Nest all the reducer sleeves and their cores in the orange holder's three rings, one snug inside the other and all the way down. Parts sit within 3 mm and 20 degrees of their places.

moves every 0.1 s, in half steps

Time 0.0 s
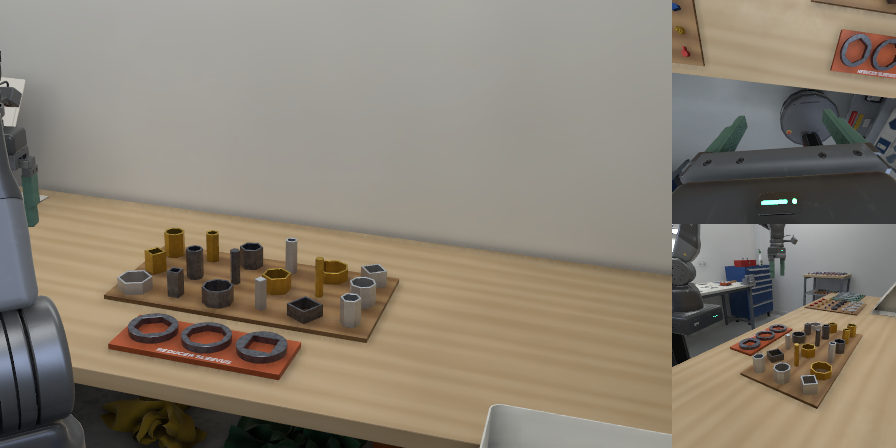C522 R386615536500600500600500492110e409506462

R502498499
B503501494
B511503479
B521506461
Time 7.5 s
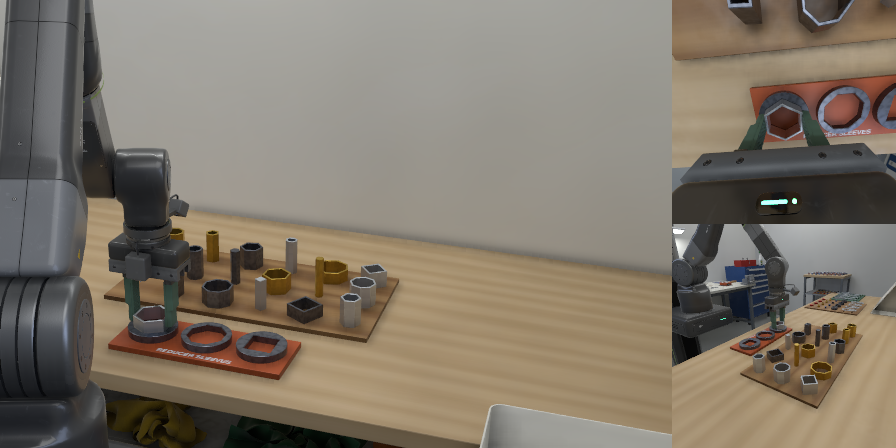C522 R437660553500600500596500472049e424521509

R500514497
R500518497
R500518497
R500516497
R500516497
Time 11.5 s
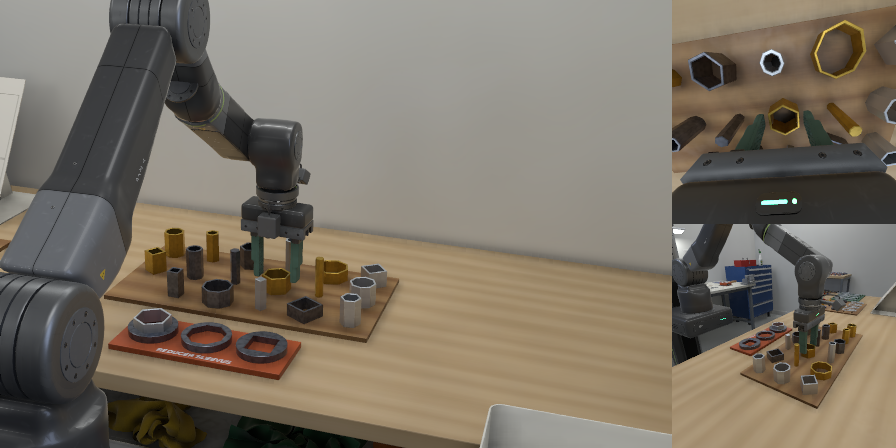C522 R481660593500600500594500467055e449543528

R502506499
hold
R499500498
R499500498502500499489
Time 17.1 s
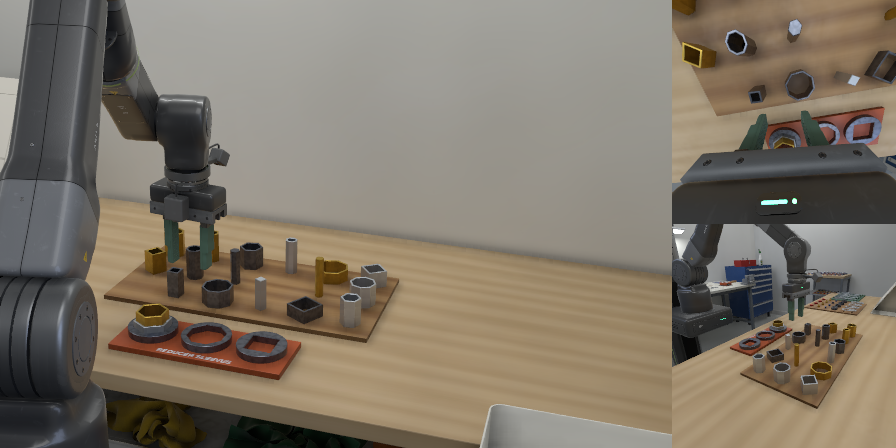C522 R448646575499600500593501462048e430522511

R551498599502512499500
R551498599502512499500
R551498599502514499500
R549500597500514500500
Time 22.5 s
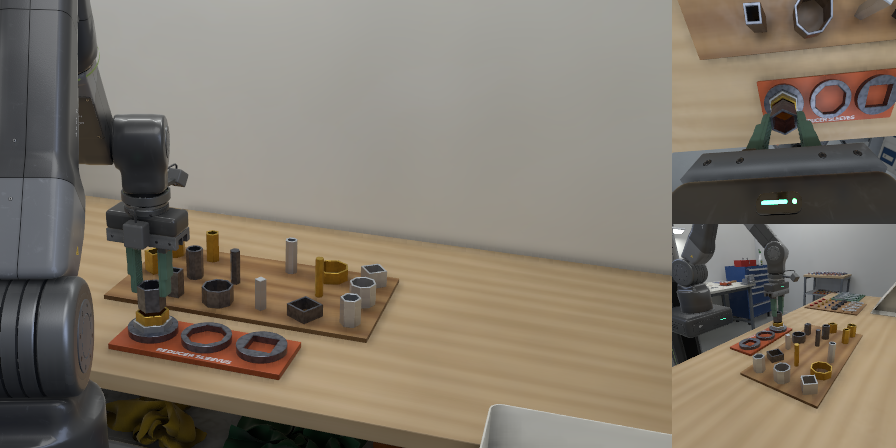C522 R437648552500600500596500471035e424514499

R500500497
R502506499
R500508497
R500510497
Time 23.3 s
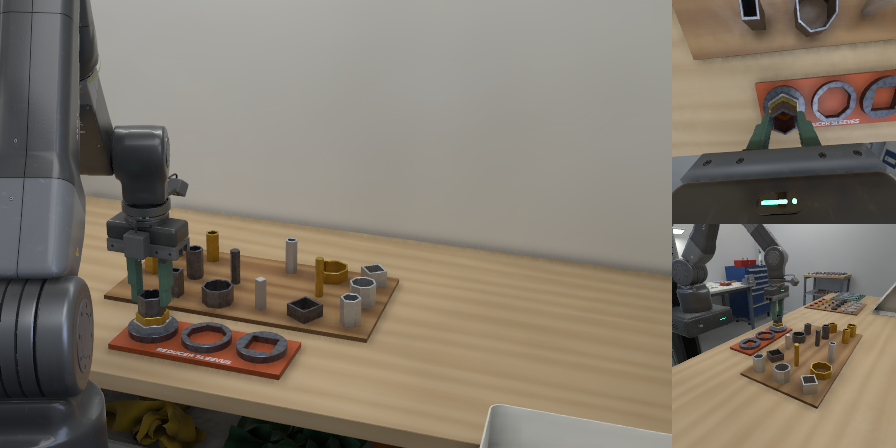C522 R437653552500600500596500472035e424516502

R502538499
R500534497
R500528497
R500524497
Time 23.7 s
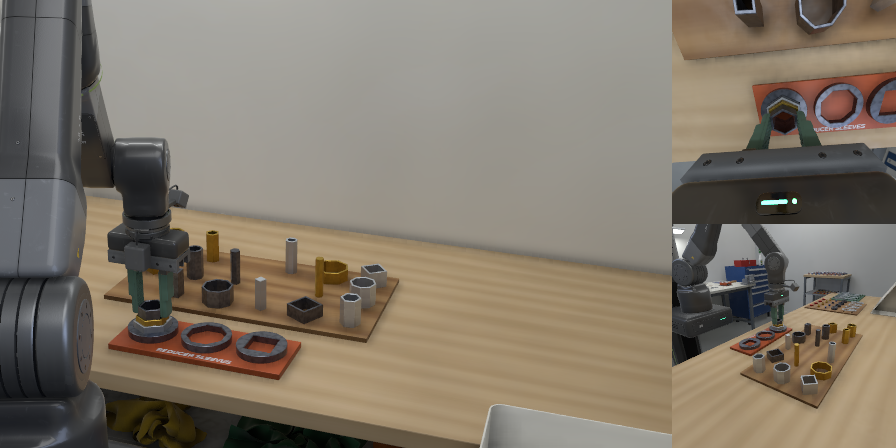C522 R437656552500600500596500471035e424519506

R500520497
hold
hold
R500506497500500500510
R500498497500500500513
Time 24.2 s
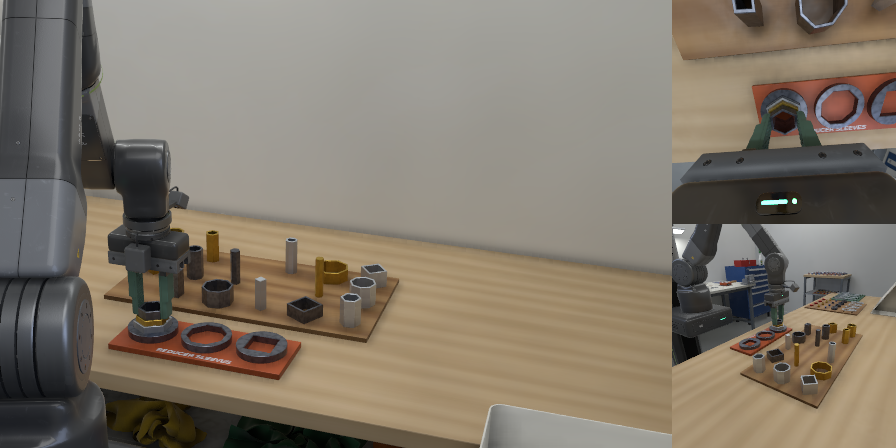C522 R437657552500600500596500472035e424519506

R500496497
hold
hold
R500496497
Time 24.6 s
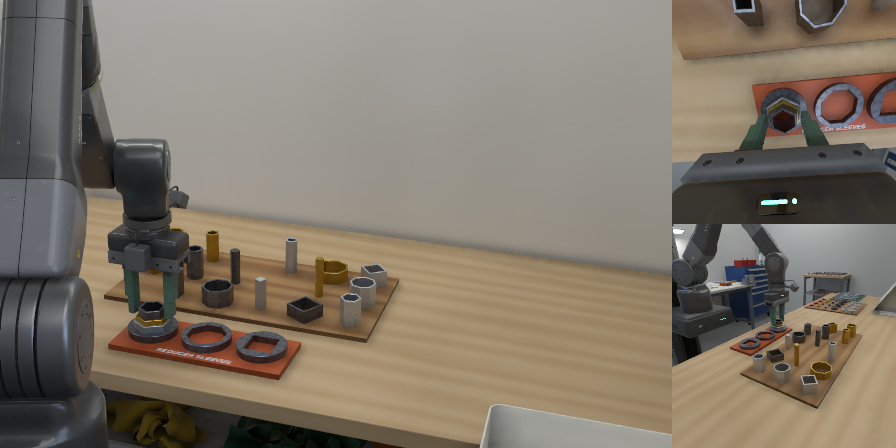C522 R437657552500600500596500472048e424519506

R502484499
R504472499500502500500
R521470502500504500500
R542476504500506500493
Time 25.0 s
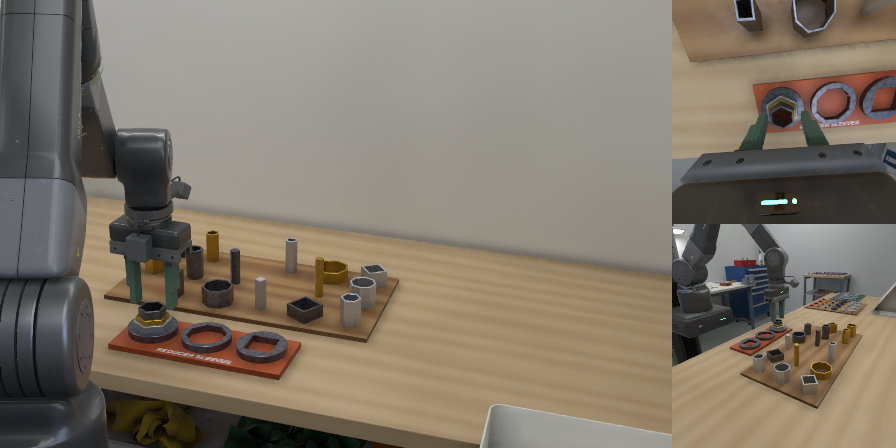C522 R438653552500600500596500471048e425517503

R571488511500510500500
R594496515500512500500
R606500515500514500500
R608500514500516500500
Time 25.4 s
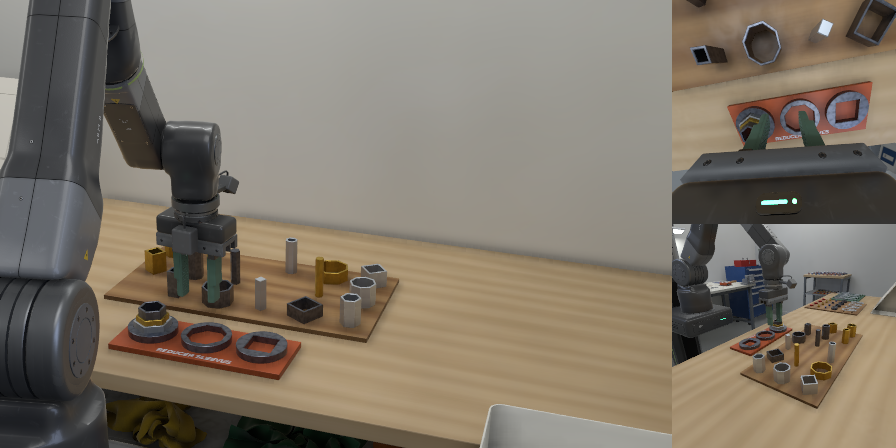C522 R457651556500600500593500462041e435518505

R609498516500516500500
R609498516500516500500
R609498516502516499500
R609500516502516499500
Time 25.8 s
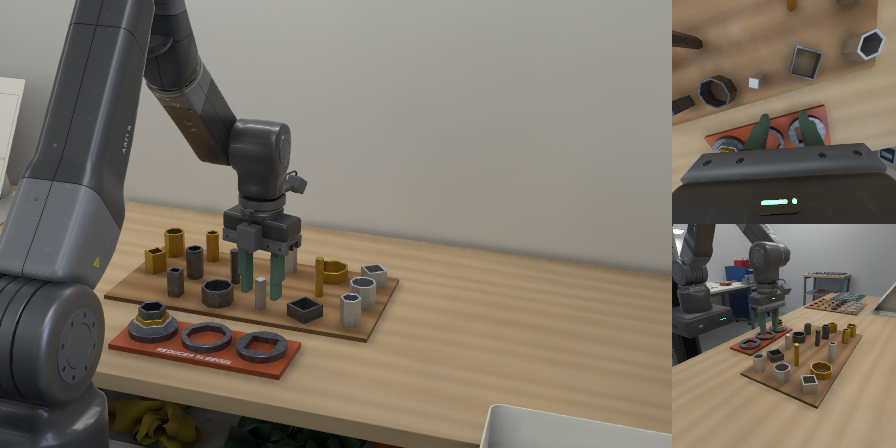C522 R480651559499600500587501451041e448522508

R609500516500514497500
R606500515499514498500
R599498515500514500500
R588500514502514499500
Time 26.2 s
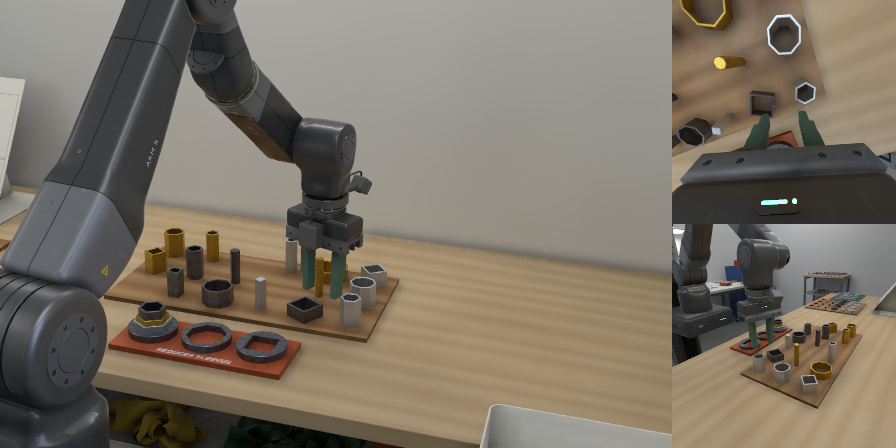C522 R503651563499600500582501442041e461529510

R560502509
R531506502499504498500
R510504500
hold
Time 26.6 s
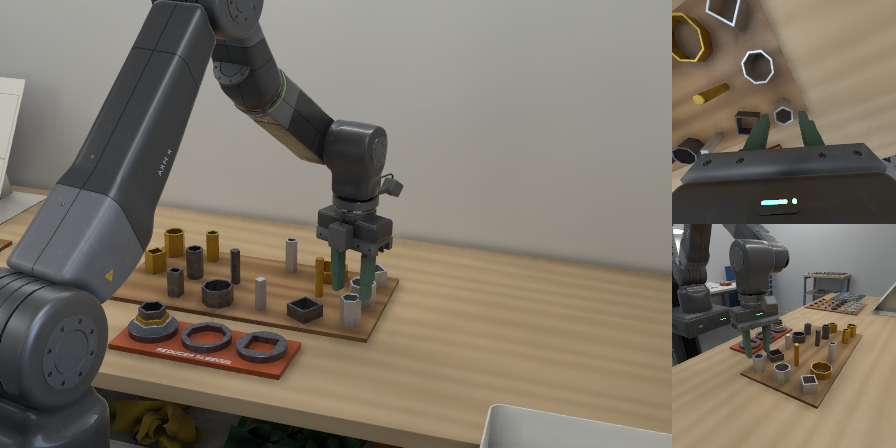C522 R512652564500600500579500439041e466532512

R499498498
hold
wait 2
R497500500
R496500501
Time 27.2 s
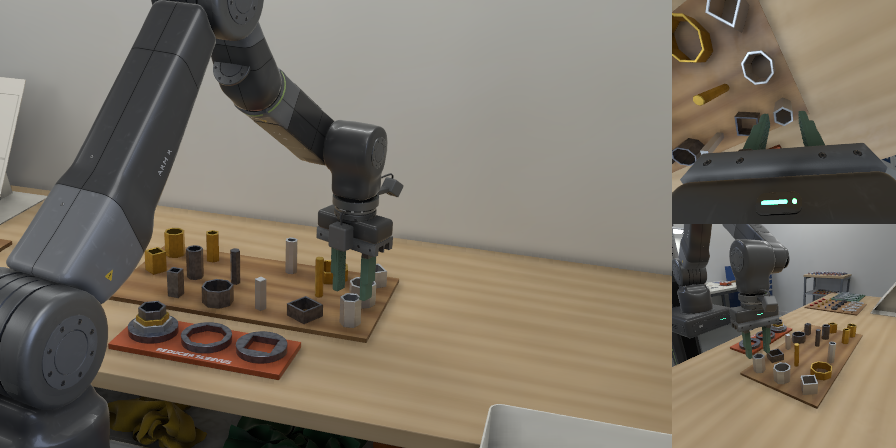C522 R512652564500600500579500439041e466532512

hold
hold
hold
R498508497
R498516497
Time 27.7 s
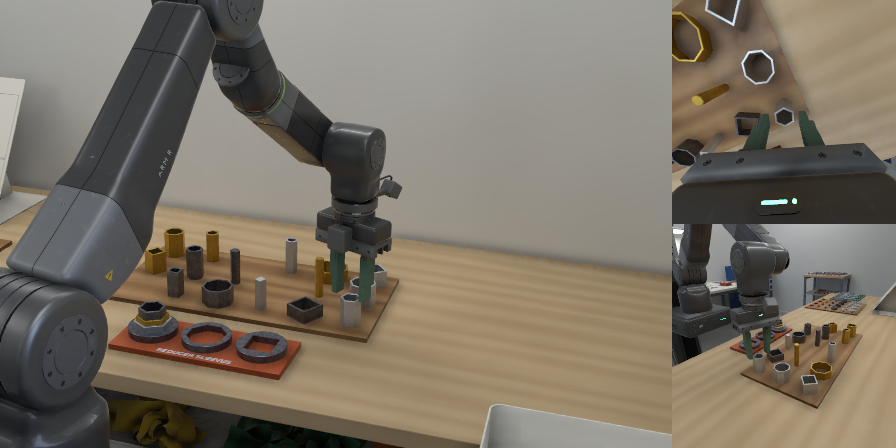C522 R512653564500600500579500439041e466532512

R499522498
R499520498502500499480
R499512498
R499506498
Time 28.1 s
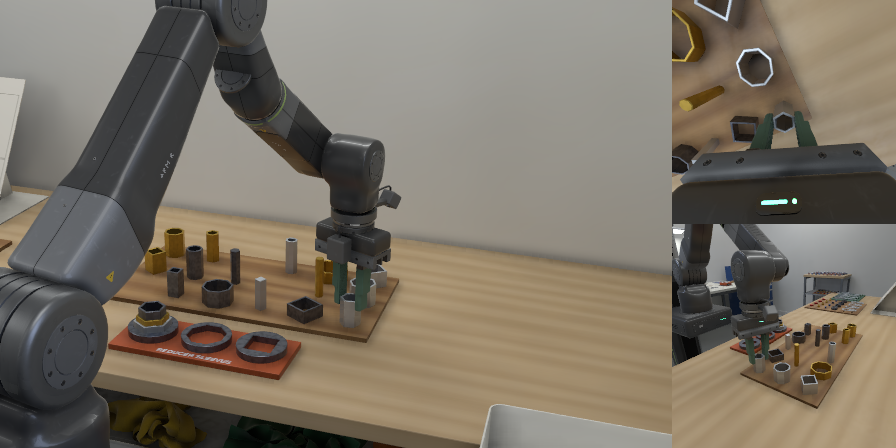C522 R512657564500600500579500439028e467534514

hold
R497502500500500500490
R497502500500500500490
R497500500
R496488498
R488472496
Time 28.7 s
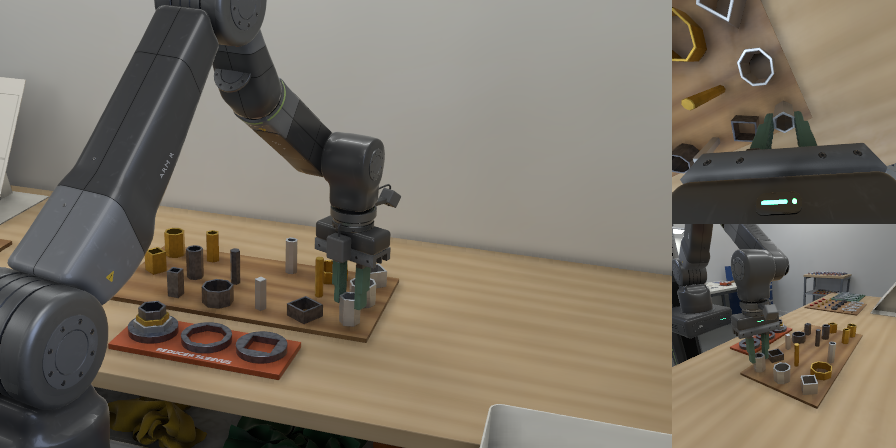C522 R511656564500600500579500439028e466534514

R465444493500496500500
R438426488500492500500
R412438486500488500500
R397466482500484500500
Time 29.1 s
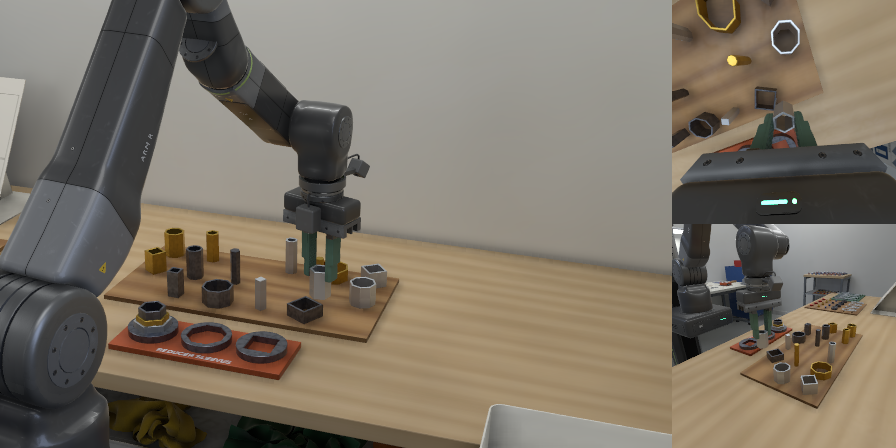C522 R497644562500600500583500444028e457524507

R391486481498484501500
R391494481500484503500
R390498483501484502500
R388498481500484500500
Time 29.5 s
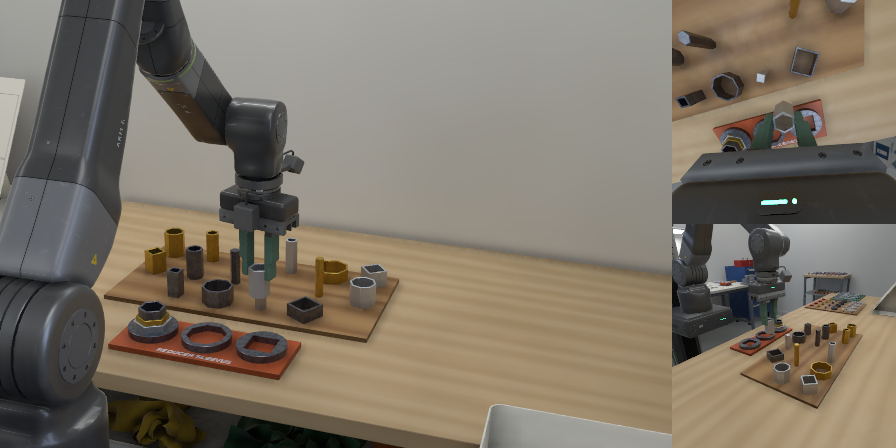C522 R474643558500600500589500455028e445518502

R390498480500484500500
R391498481500484500500
R391498481501486502500
R394498482501486502500
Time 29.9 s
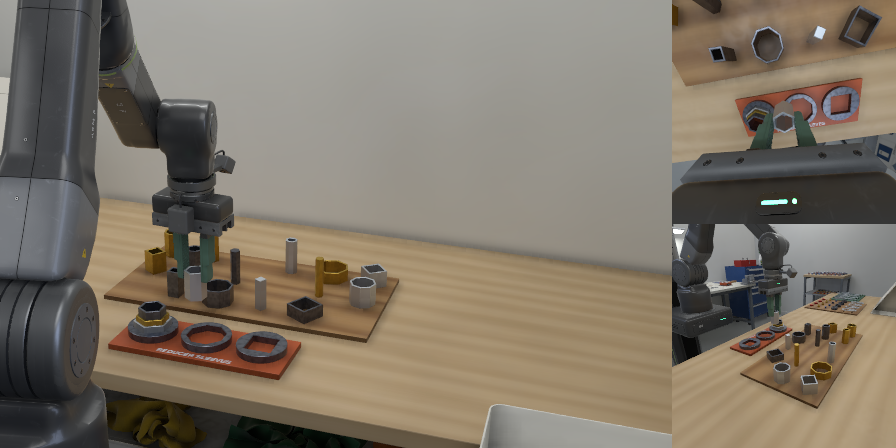C522 R453643555500600500593500464028e432514498

R408498484501486502500
R426500486498488501500
R456506490
R482512496
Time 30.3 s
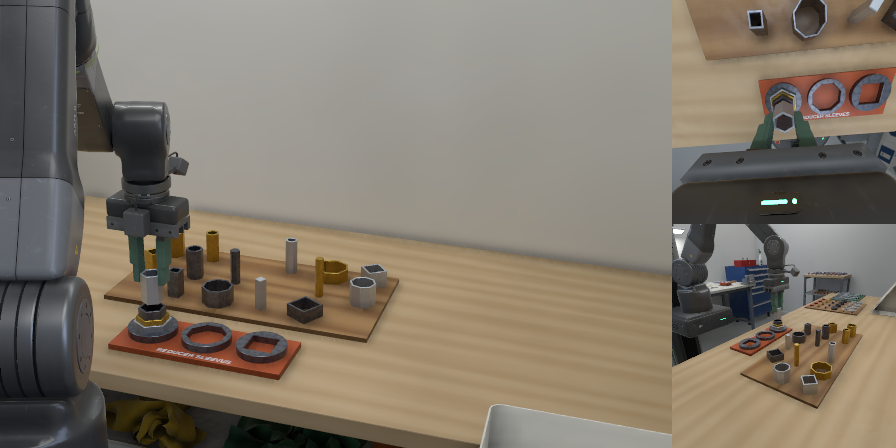C522 R437644552500600500596500471028e425512496

R496508498
hold
hold
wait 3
R502500499
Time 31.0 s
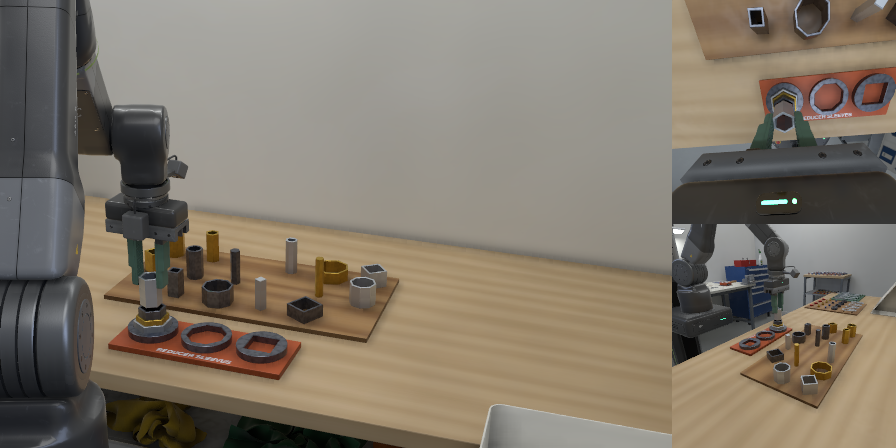C522 R437645552500600500596500471028e425513497

R503500498
hold
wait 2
R499500498500498500500
R499502498
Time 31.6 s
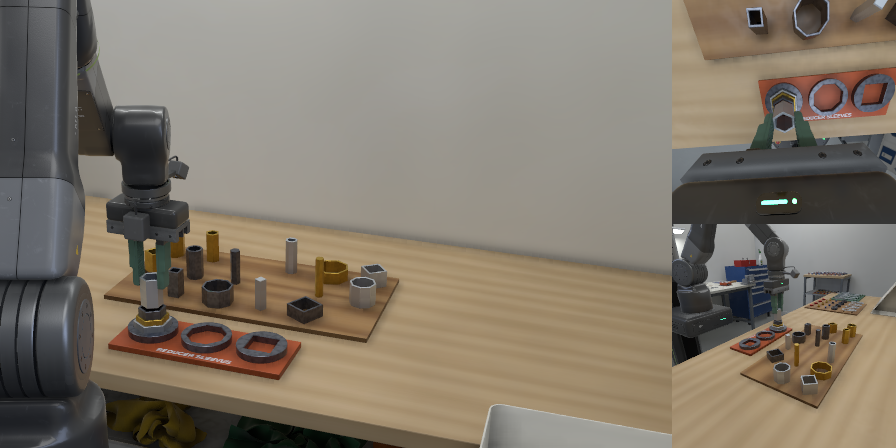C522 R437645552500600500596500472028e425513497

R500506497
R500508497
R500510497
R500514497
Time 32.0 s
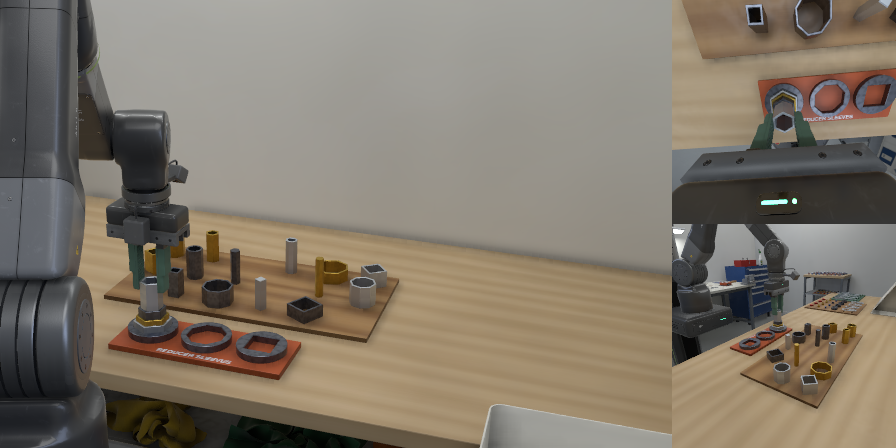C522 R437646552500600500596500472028e425514498

R500524497
R500532497
R500536497
R500536497
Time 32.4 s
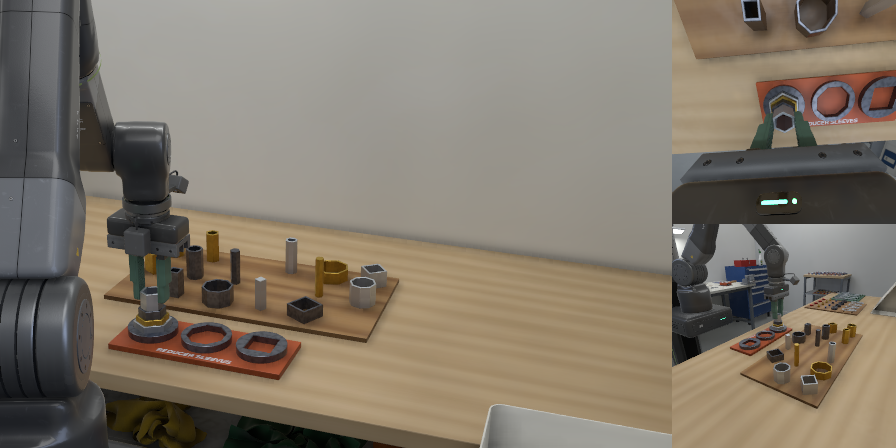C522 R437651552500600500596500472028e424516502

R500532497
R500526497
R500522497
R500520497
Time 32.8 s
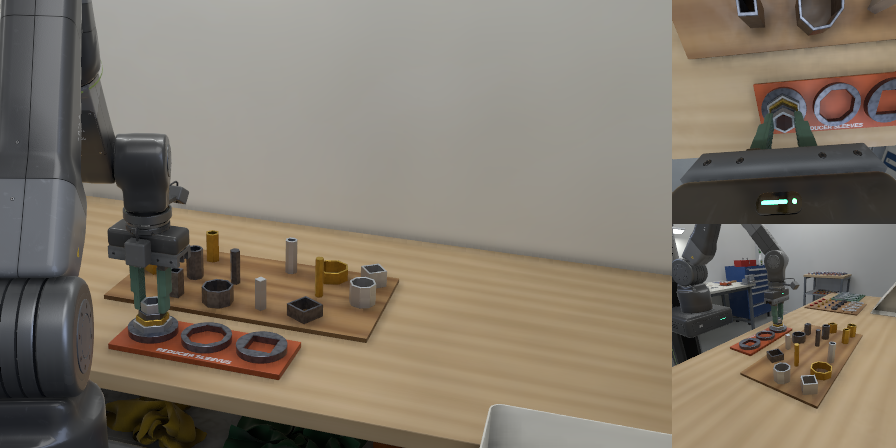C522 R437655552500600500596500472028e424518505

hold
hold
R500508497500500500510
R500500497500500500512
R500498497
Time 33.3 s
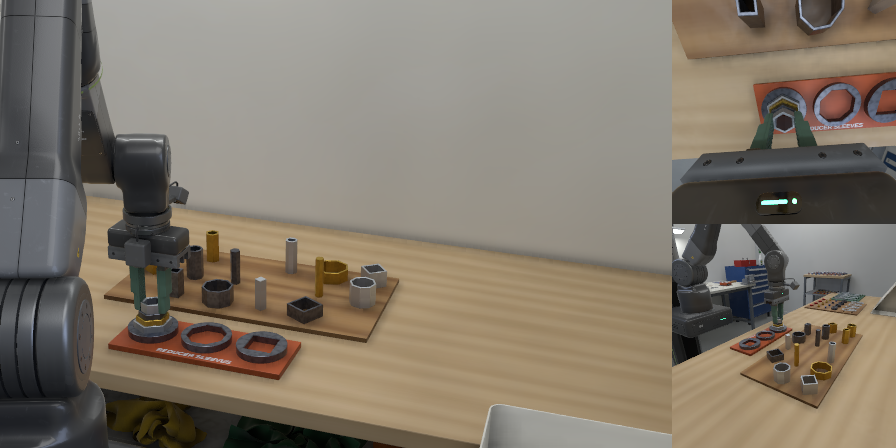C522 R437655552500600500596500472028e424518505

hold
hold
R500494500
R500482503500498500500
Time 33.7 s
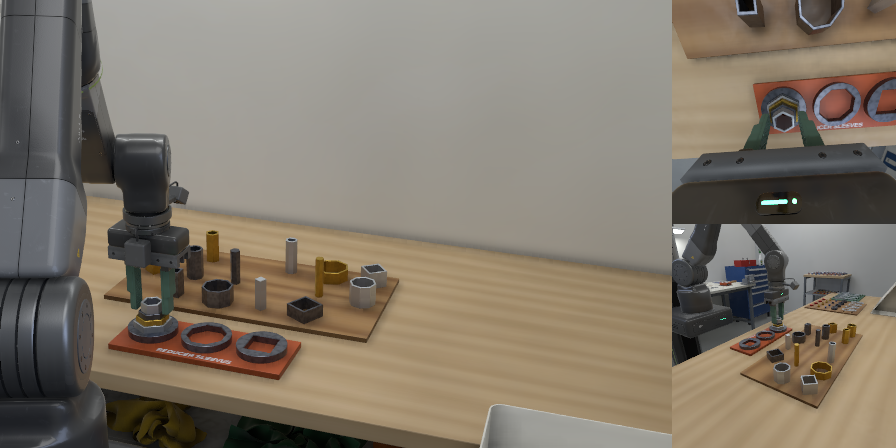C522 R437655552500600500596500472040e424518504

R501470509
R509466533500494500500
R514472561500488500494
R516484589500484500500
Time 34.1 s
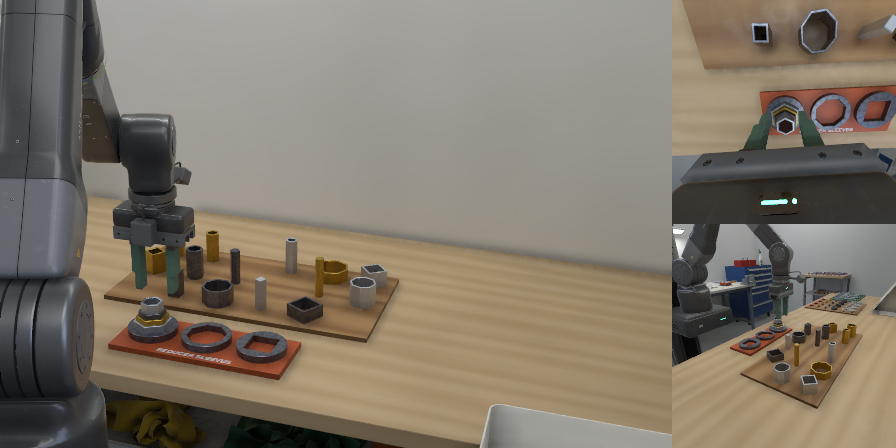C522 R438648560500600500597500477040e425517504

R520494604500482500500
R521498610500482500500
R521498610503482500500
R521498610503480500500
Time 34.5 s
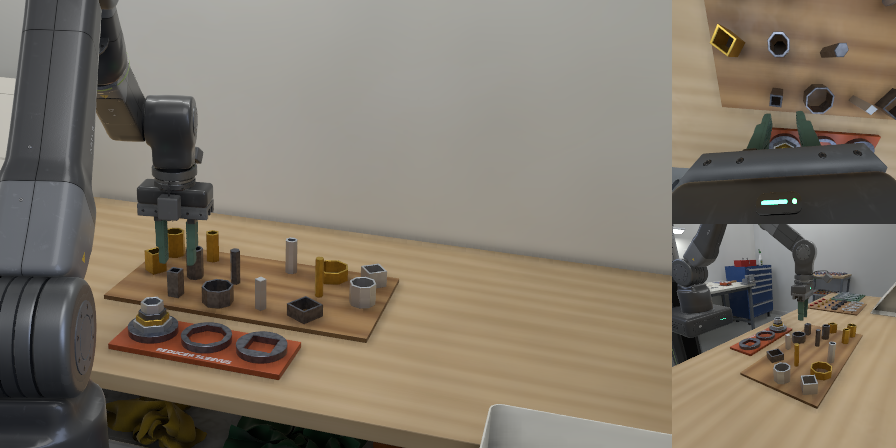C522 R443648583500600500600500490034e428527516

R523498609502480499500
R523500609502480499500
R520500608502482499500
R520498604500482500500
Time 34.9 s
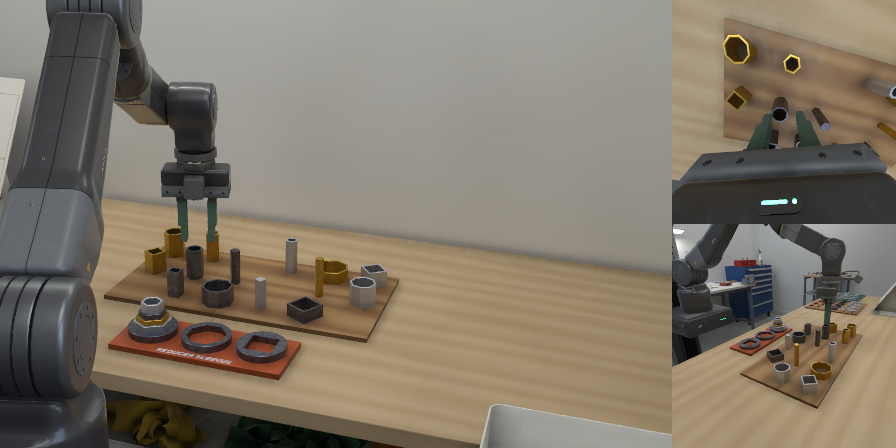C522 R447648607500600500600500505034e430541529

R519498592501484502500
R513506564503490500500
R507512534503494500500
hold
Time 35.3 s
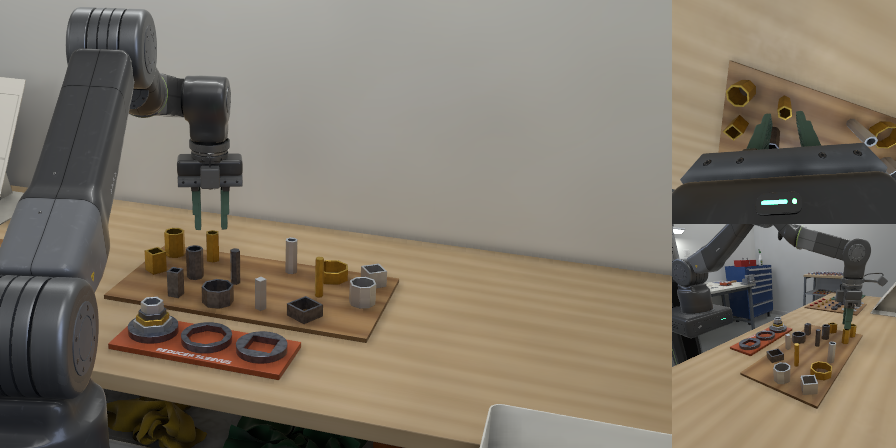C522 R450649621500600500599500514034e432554538

R501502502
hold
hold
R500506497
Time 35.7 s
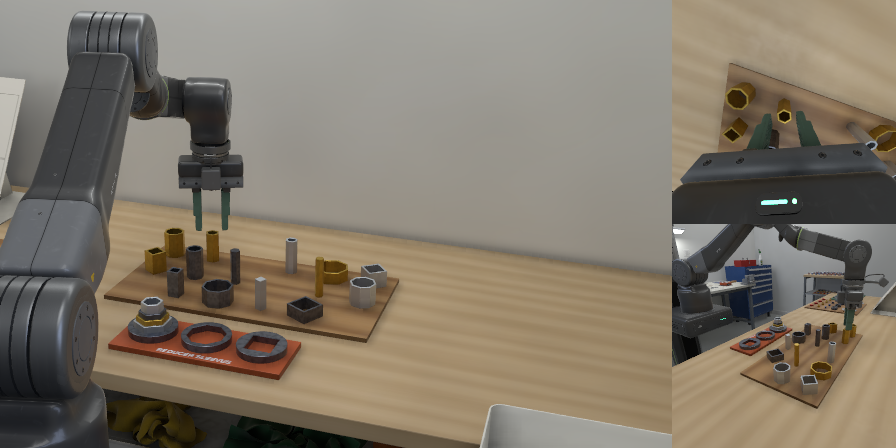C522 R450650622499600500599501514034e432555538

R500516497
R502522499
R502520499500500500479
R500514497
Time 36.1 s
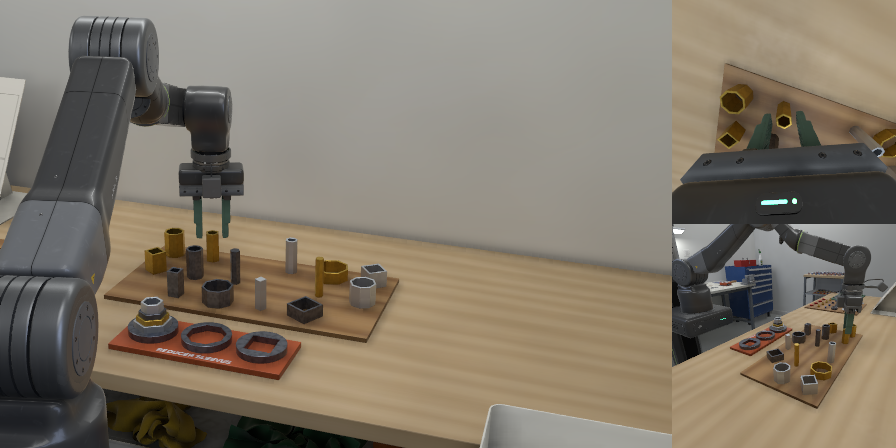C522 R451654622499600500599501514034e432557539

R500508497
hold
R499502498500500500490
R499502498500500500490
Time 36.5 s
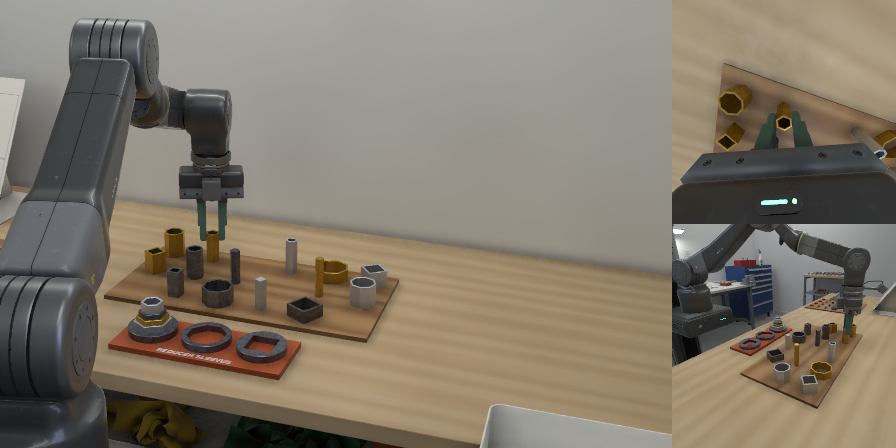C522 R451655622500600500599500514021e432557539

R500500497
R500488497
R500472497
R498440494
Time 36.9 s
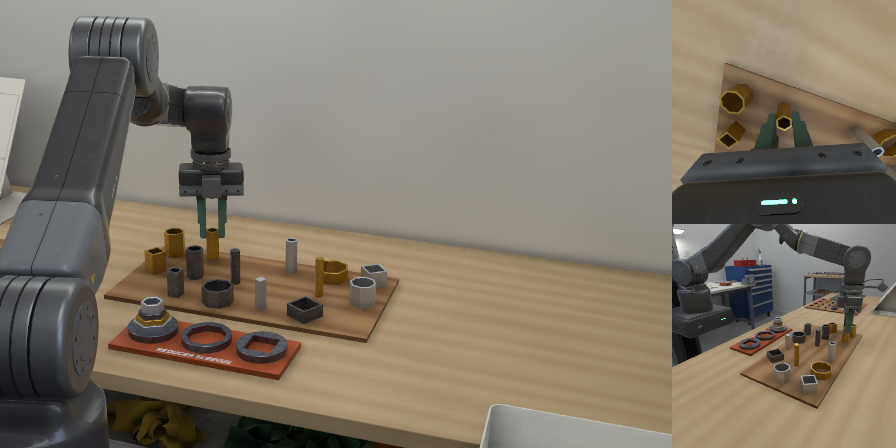C522 R451653622500600500599500514021e432556539

R497420482500502500500
R492428457500508500500
R488454428500512500500
R483476407500516500500
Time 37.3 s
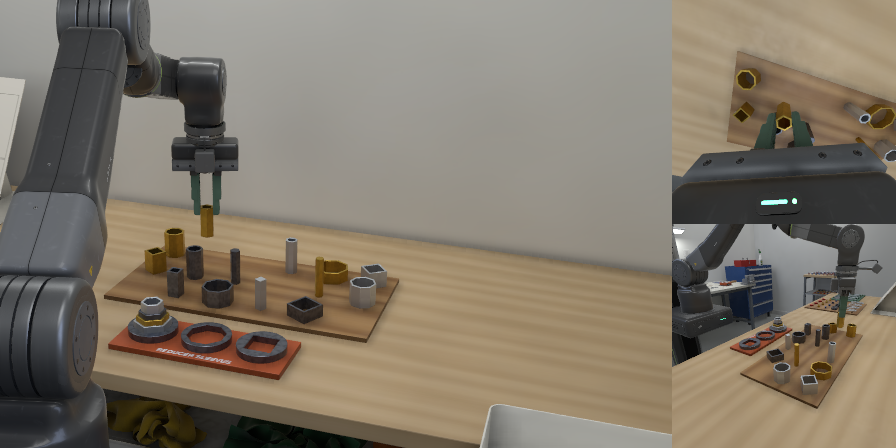C522 R449639613500600501600500509021e431542530

R481490393500518500500
R480498389500520500500
R479498387498520501500
R479498387498518501500
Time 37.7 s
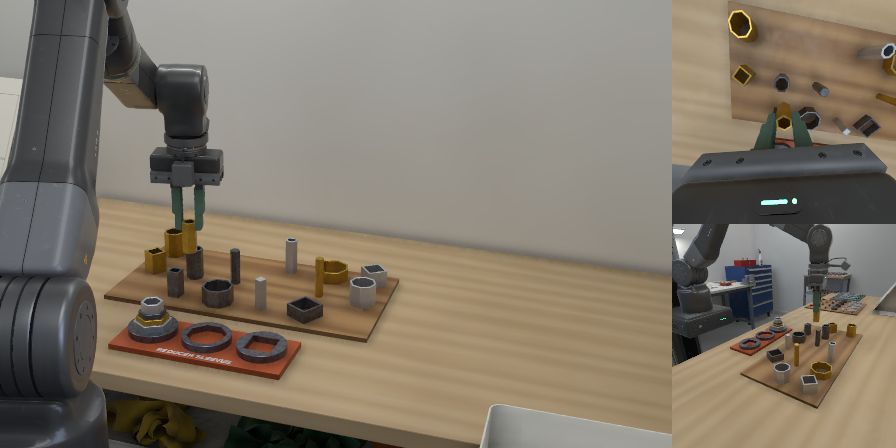C522 R444638590500600501600500495021e428526516

R479498387500518500500
R480498389499520498500
R480498389497520500500
R480500396498518501500
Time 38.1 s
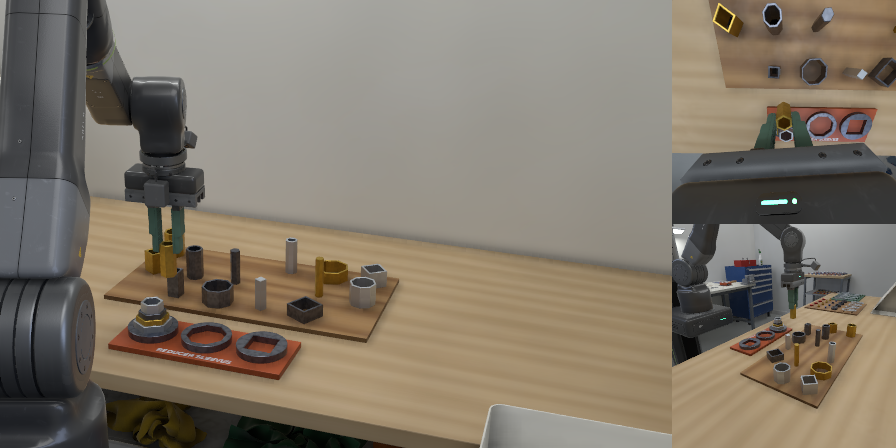C522 R440638570500600501598500482021e426515501

R483500407500516500500
R488506435500510500500
R493512466498506501500
R498510487
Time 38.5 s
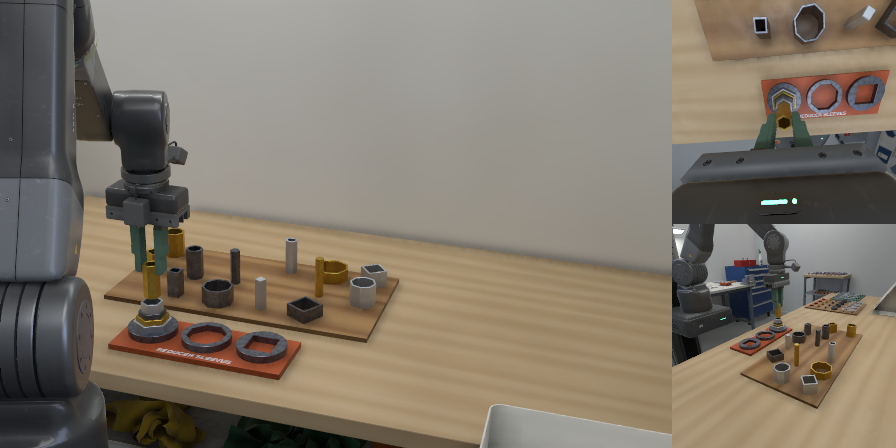C522 R437640553500600500596500472021e425511493

hold
hold
hold
R502494499
hold
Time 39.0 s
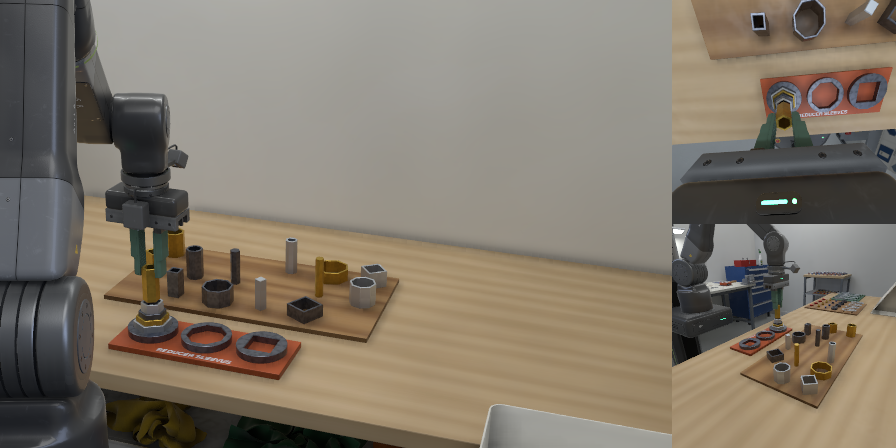C522 R437640552500600500596500472021e425511493

hold
R500502500
R500506500
R500508497
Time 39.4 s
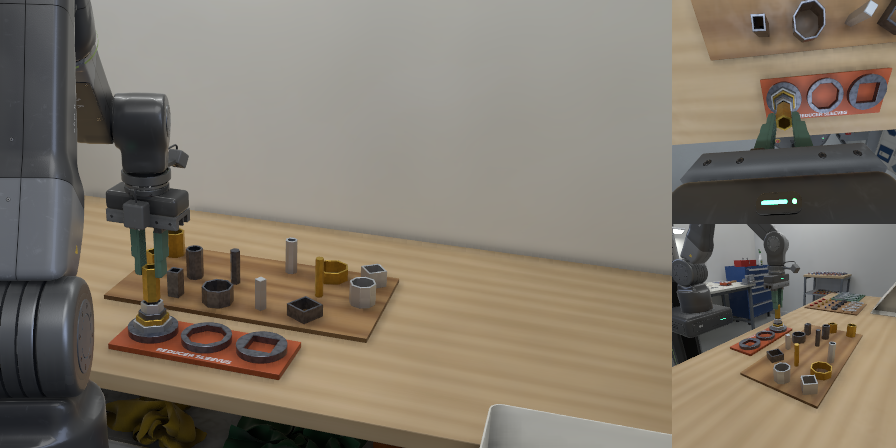C522 R437641553500600500596500472021e425511494

R500510497
R500514497
R499520498
R500528497
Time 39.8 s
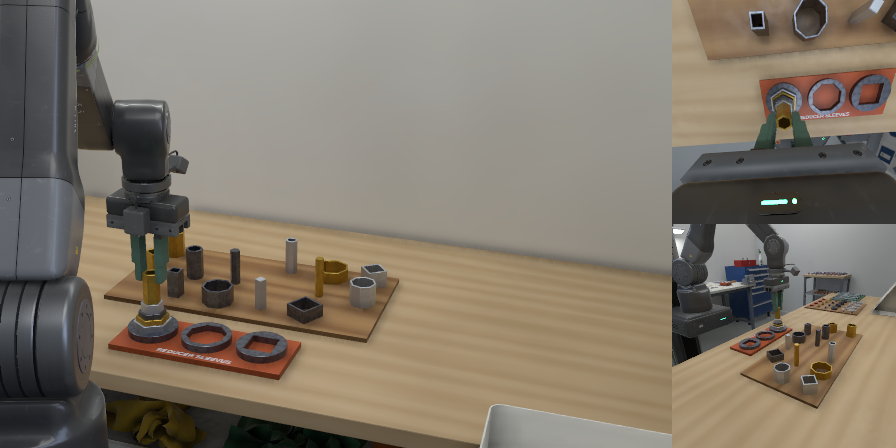C522 R437643553500600500596500472021e425512496

R500536497
R500542497500498500500
R500542497
R500536497500500500500
